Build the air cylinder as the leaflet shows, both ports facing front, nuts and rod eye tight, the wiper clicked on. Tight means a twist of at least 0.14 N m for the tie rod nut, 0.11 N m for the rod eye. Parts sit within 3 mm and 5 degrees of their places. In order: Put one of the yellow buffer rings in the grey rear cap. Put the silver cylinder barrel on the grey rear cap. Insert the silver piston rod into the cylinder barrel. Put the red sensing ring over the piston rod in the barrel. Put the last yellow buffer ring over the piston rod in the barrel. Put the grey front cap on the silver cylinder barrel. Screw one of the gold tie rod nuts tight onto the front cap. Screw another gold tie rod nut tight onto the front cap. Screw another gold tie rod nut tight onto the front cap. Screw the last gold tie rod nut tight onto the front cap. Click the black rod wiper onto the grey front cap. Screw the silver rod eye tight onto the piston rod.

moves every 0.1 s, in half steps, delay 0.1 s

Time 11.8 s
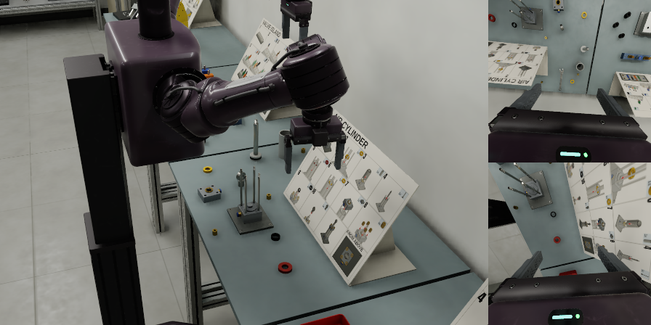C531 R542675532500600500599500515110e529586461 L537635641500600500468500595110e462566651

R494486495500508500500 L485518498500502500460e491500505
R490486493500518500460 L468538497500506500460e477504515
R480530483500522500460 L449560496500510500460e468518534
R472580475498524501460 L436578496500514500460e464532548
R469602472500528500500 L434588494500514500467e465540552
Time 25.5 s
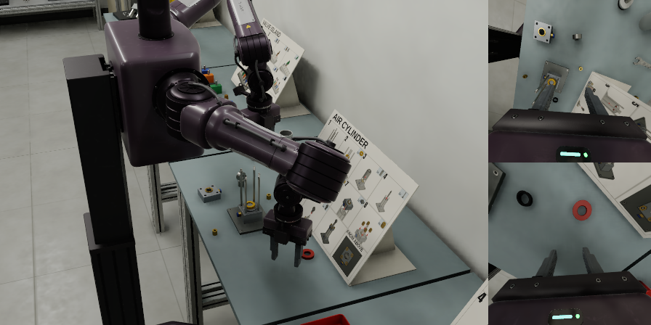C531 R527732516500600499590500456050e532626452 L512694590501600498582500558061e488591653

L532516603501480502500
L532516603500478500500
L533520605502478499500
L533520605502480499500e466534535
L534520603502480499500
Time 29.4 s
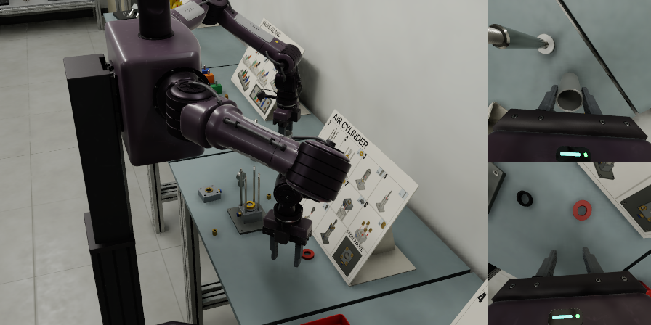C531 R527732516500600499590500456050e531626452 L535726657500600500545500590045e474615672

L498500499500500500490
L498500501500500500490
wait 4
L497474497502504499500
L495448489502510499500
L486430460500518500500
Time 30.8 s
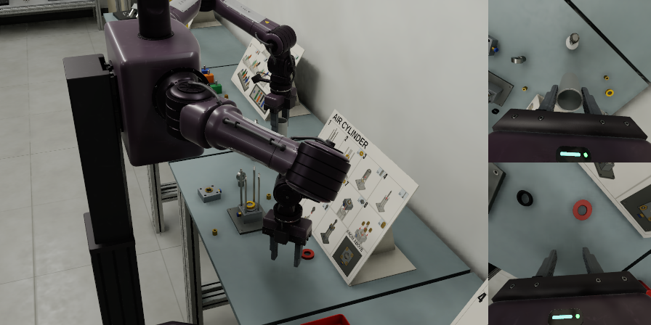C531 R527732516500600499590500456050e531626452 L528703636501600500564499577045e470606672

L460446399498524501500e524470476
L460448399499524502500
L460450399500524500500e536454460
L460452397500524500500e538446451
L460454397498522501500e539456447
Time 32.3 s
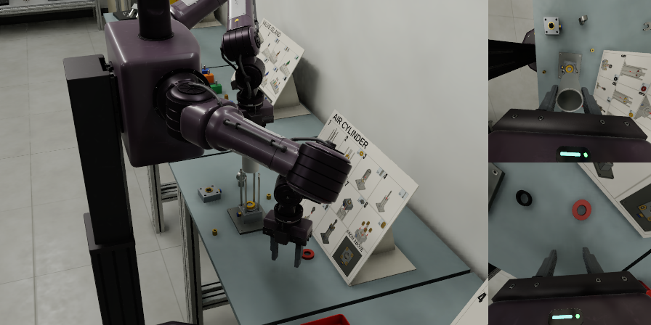C531 R527733515500600499590500456050e532626452 L505683569500600500595500532045e496586637

hold
L496506499
L496514501
L496518501
L499514502
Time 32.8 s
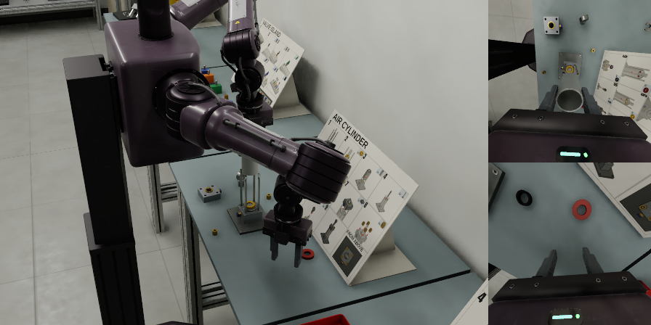C531 R527733515500600500590500456050e531626452 L505685569500600500595500532045e497587637

L497508503
hold
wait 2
L498498501
hold
L499498502
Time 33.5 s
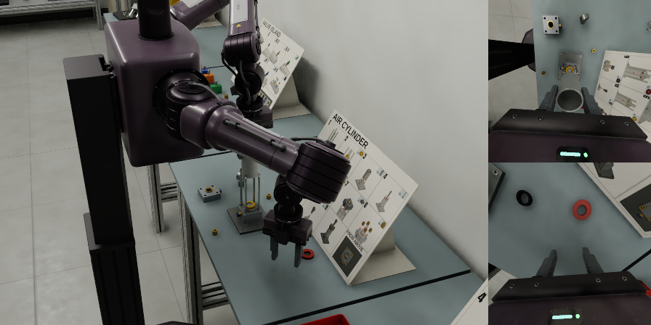C531 R527733515500600499590500456050e531626452 L505687569500600500595500532045e498588636

L497498503
hold
hold
hold
L498526501
L498556501
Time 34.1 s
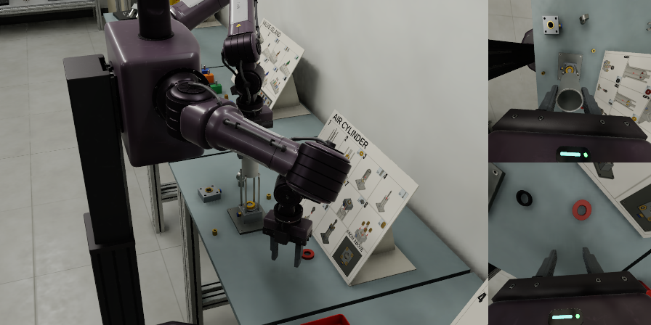C531 R527733515500600499590500456050e531626452 L505687569500600500595500532045e498588637

L498580501e527542486
L499592502e528550481
L499584502e525552484
L496568501e519544486
L496546501
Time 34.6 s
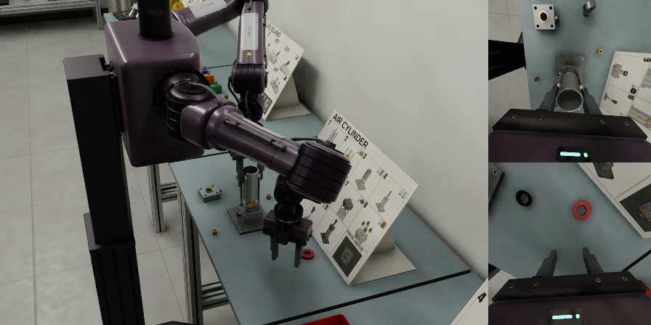C531 R527733515500600499590500456050e531626452 L505708569500600500595500532045e505600632

L496530501
L496514501
hold
L498502501
hold
L498502501500500500514
L498502501499500498509
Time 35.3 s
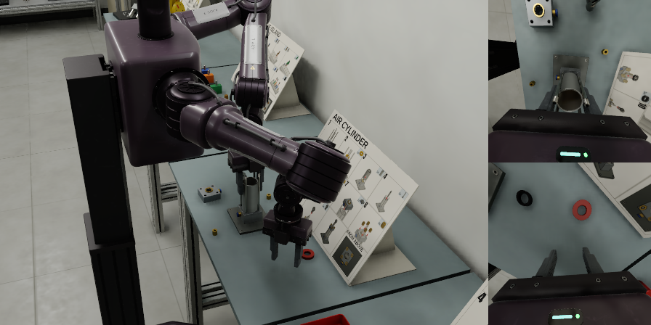C531 R527733515500600499590500456050e532626452 L505716569500600500595500532045e507605630

hold
hold
L498502501500500500500
hold
L498494501
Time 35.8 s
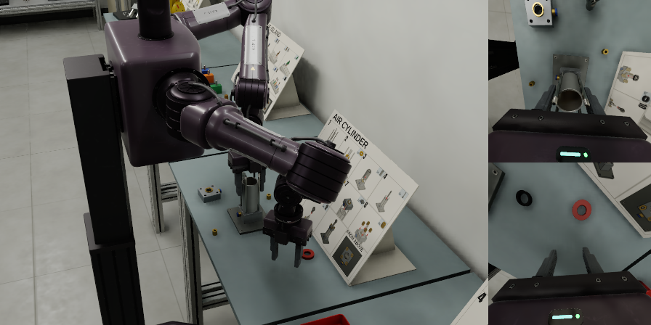C531 R527733515500600499590500456050e532626452 L505716569500600500595500532054e507605630

L496474501
L497448503
L497418505500492500500
L499402511500482500476e468442532
L501422548500476500500e453450560
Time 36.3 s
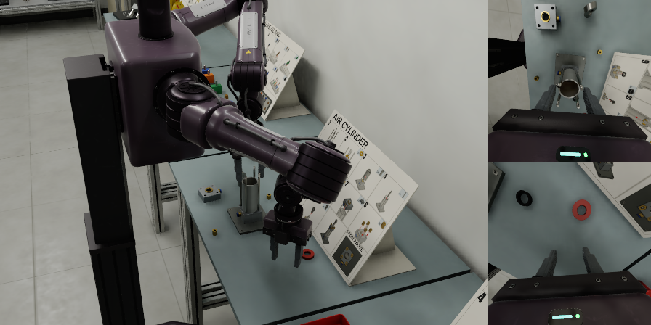C531 R527733515500600499590500456050e532626452 L505702569501600499593500536054e504599634

L502452587500474500500
L503476610500474500500
L501488618501474502500
L499492617501474502500e411504588
L498494615500474500500e405508575
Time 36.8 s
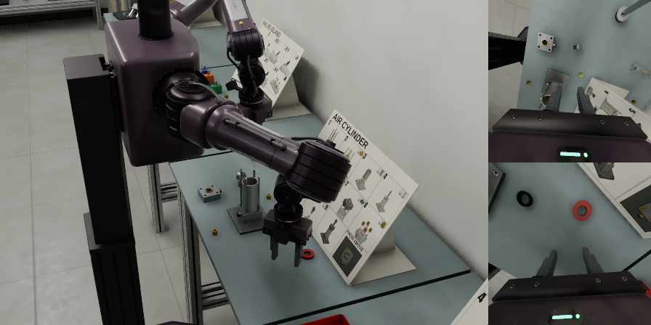C531 R527732516500600499590500456050e532626452 L506692595500600499581500558030e486592657

L498494613502476499500e403514568
L498494615502476499500e404522557
L501496616502474499500e409526545
L502498616500474500500e416526533
L506500615500476500500
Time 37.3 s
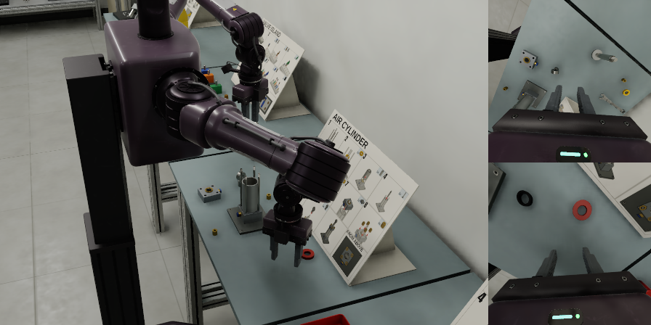C531 R527732516500600499590500456050e531626452 L506691627501600499565500576030e457597675

L512502611502476501500
L520514596502476501500
L526526574502478499500
L519532542504484499500
L506530515502490499500
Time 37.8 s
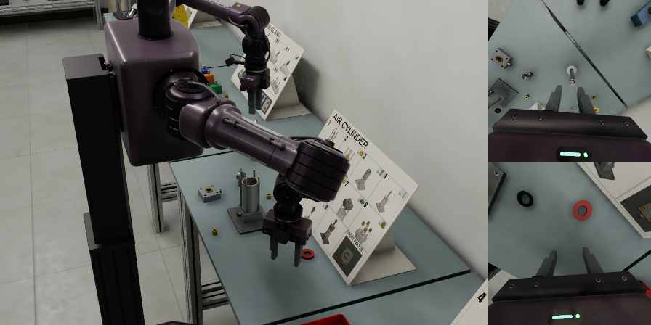C531 R527732516500600499590500456050e531626452 L510696653500600499547501588030e445604679

L500516500
hold
hold
hold
hold
hold
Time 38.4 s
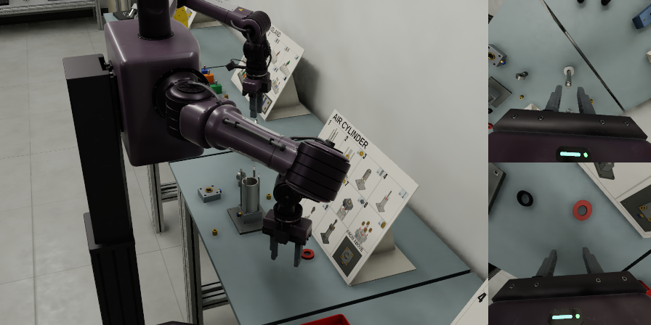C531 R527732516500600499590500456050e531626452 L511699654500600500544500590030e446605679

hold
L499498496
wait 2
L498500499
hold
L498510499
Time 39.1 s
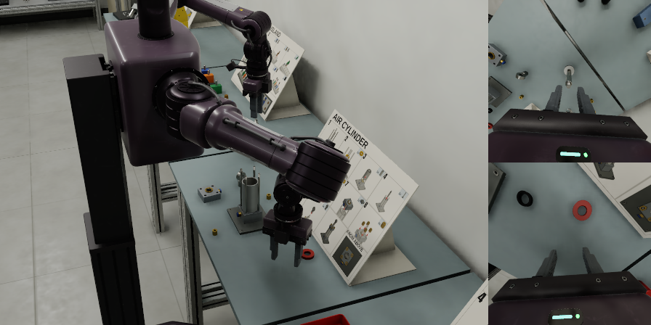C531 R527732516500600499590500456050e531626452 L511699653500600500544500590030e446605679

L496526495
L496540495
L498550499
L498548499e515526502
L498538499e509532504
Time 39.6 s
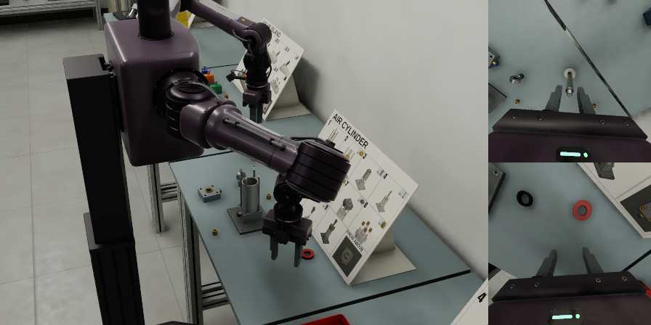C531 R527732516500600499590500456050e531626452 L511709653500600500544500590030e449608679

L498524501e505524503
Le506508498
hold
hold
L497498497502500499470
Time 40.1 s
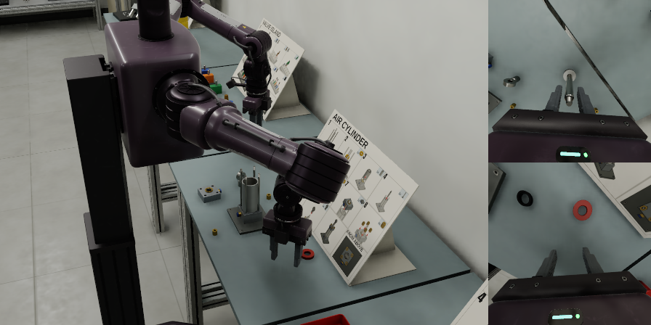C531 R527733516500600499590500456050e531626452 L511713653500600500544500590030e449613680

L498500499
L498500499500500500500
hold
hold
hold
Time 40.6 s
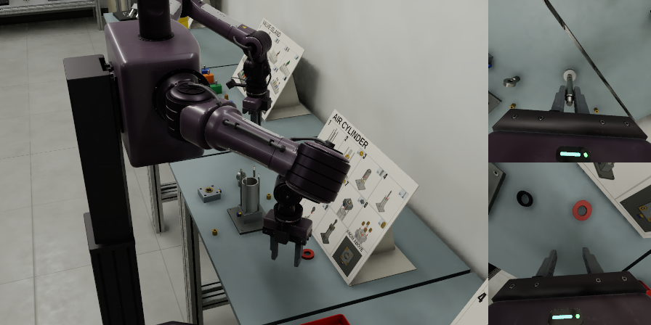C531 R527732516500600499590500456050e531626452 L511713653500600500544500590016e449612680

hold
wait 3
L498474499500506500500
L497450490500512500500
L495436462500516500500
L491430432500520500500
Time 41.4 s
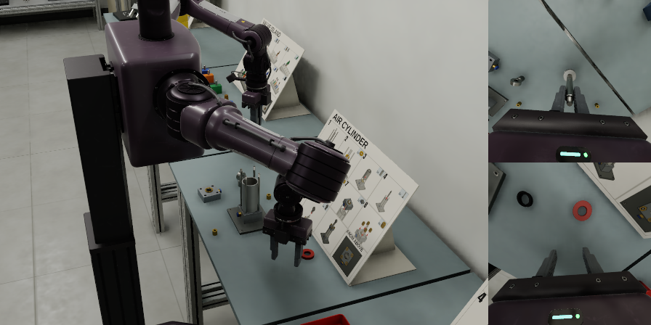C531 R527732516500600499590500456050e531626452 L510707651500600500550500587016e448611680

L489430414502524499500
L489434405500524500500e541458484
L491438405500524500500e551442475
L491440405500524500500e553436468
L489440405500524500500e550430458
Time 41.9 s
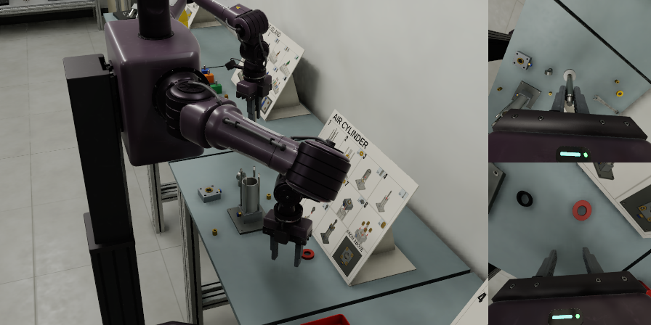C531 R527732516500600499590500456050e531626452 L508689627500600501568499573016e456601676

L489440405498522501500e547434453
L489440403498522501500e548444451
L489444403500524500500e551452446
L492448400500524500500e553456439
L493454396498524501500e554460434
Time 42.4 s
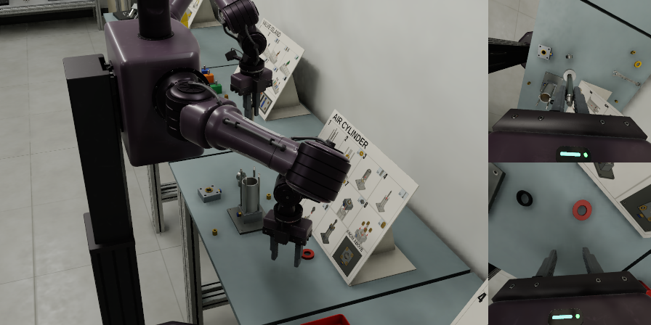C531 R527732516500600499590500456050e531626452 L506675603500600501581499558016e469584664

L492464394498524501500e556464427
L494478393498524501500e556472421
L494490402498522501500
L494500421498518501500
L496512451498514499500
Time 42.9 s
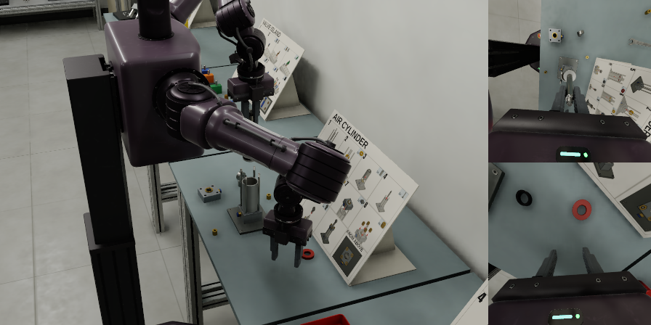C531 R527733515500600499590500456050e531626452 L505667573499600501593500537016e485575643

L497520482499508498500
L496514499500504500500
hold
L498498501
hold
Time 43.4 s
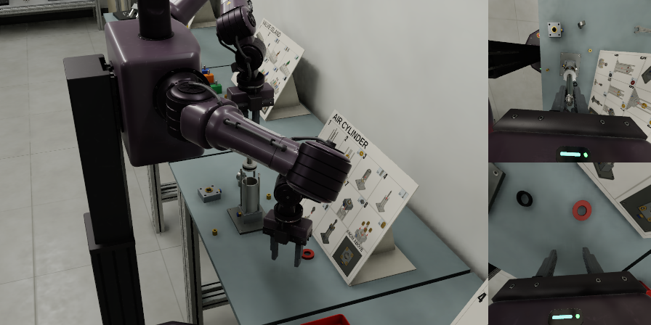C531 R527732516500600499590500456050e532626452 L505671568499600501595500532016e490576637

L498500501
L497516503
L497534503
L499542502
L499540502e516516491
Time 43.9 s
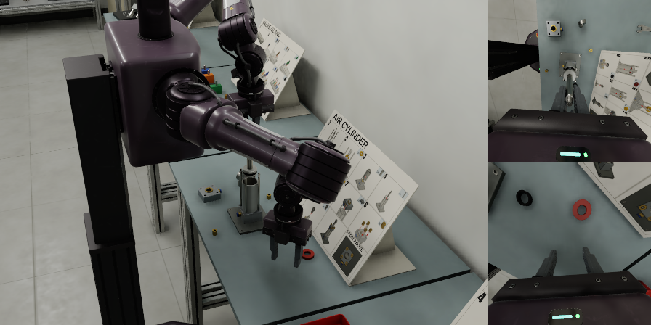C531 R527732515500600499590500456050e531626452 L505676568500600501595500532016e492578636

L496530501e512510492
L496520499e509510495
L496510501e506506498
hold
hold
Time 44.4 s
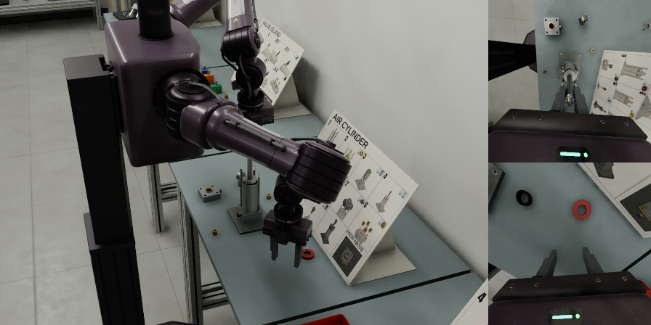C531 R527732515500600499590500456050e531626452 L505683568500600501595500532016e495581635

hold
hold
hold
L495498504
hold
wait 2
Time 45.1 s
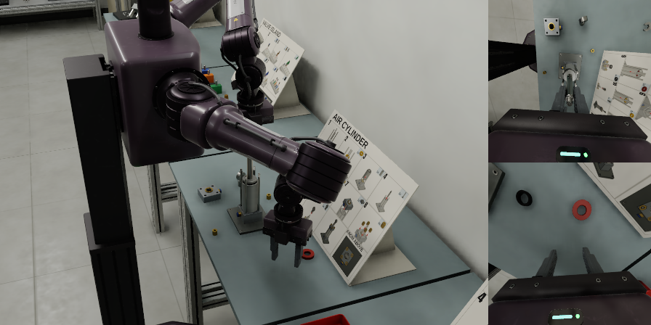C531 R527733515500600499590500456050e532626452 L505683569500600501595500532016e495581635

L496522501
L496550501
L498562501
L498562501
L497548503
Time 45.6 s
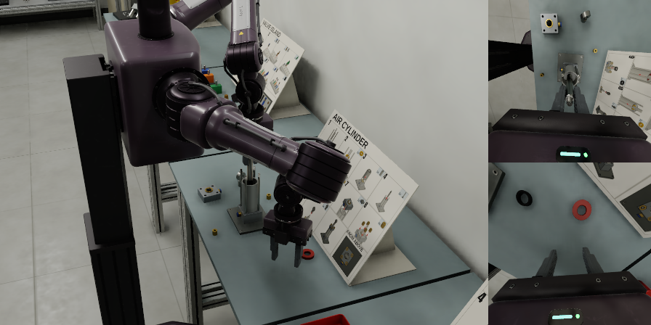C531 R527733515500600499590500456050e532626452 L505694569500600501595500532016e499587633

L496530501e510514491
L496514501
hold
hold
hold
